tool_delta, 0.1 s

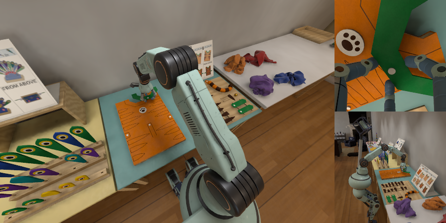R -140 617 547, 0 100 0, 54 0 84, 45, tips 0 -29 146, 29 17 146, -25 13 146. Base. Head -28 55. Camera 692, 0 82 57, 100 0 0

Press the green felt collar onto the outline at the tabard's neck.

R530464507500500500485t500504499i492495497m506498499 B500500500
